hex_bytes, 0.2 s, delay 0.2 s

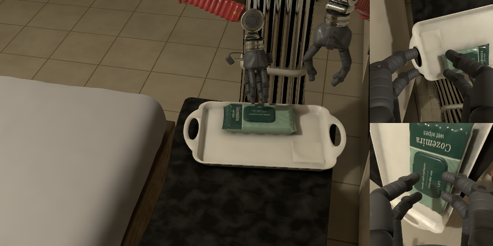R 187 1034 1320, 5 87 -49, -8 50 86, 33, tips 18 -25 146, 18 24 147, -18 24 147, -18 -24 147. L 338 844 1163, -9 98 -15, -94 -3 34, 42, tips 18 29 146, 18 -29 147, -18 -29 147, -18 29 147. Camera 1114, -2 65 76, 100 4 0

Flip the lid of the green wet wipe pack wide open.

7FB82D84F813803820BC6800800800800800800800800800800800800800800800800800800ABC800800800800800800800800800800800800
